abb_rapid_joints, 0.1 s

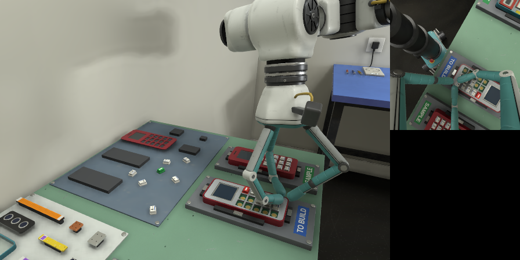R joints 84 18 -93 115 -91 81 -109, 280 87 805, -22 11 -97, 89 43 -15, 11, tips 0 -10 167, 12 5 168, -11 6 168. Torso joints 276. Base. Camera 117 402 1105, 70 -57 -43, -63 -78 -1
MoveAbsJ [84.3,18.2,-92.7,115.0,-90.7,81.3,-108.5], vmax, fine, tool0;
g_MoveTo 11.2;
Set_thumb [0.0,-10.4,166.5];
Set_index [11.6,5.5,167.9];
Set_middle [-11.4,5.7,167.6];
Set_torso [276.5];
Set_base [0.0,0.0,0.0];

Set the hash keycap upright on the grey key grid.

MoveAbsJ [84.9,17.1,-93.1,114.1,-90.5,82.4,-108.0], vmax, fine, tool0;
g_MoveTo 7.7;
Set_thumb [0.0,-11.0,166.4];
Set_index [8.4,5.2,166.8];
Set_middle [-8.7,5.4,166.7];
